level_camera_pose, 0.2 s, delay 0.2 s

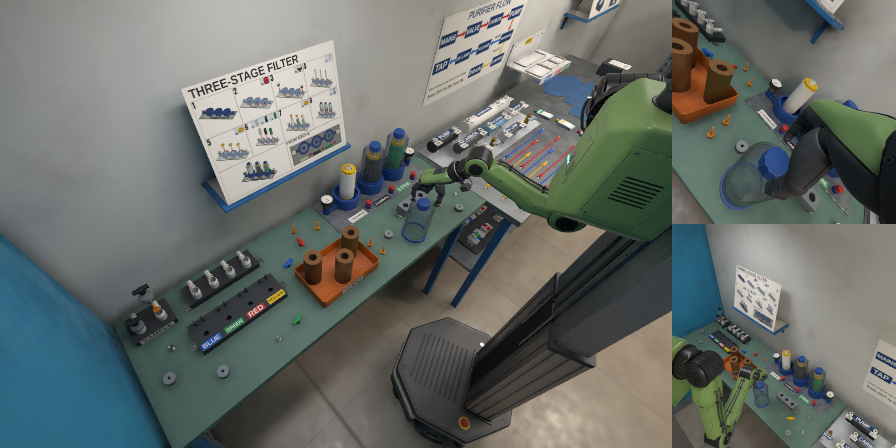R 327 811 795, 0 100 0, -87 0 49, 40, tips 15 10 125, 15 86 125, 6 44 74, -10 41 66. Base. Camera 1010, 3 77 64, 100 -3 0
R582703449500600500413500549040t500500500i500500500m500500500r500500500 B500500500

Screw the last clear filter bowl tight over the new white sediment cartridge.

R582708449500600500413500549032t500504500i500493500m500499501
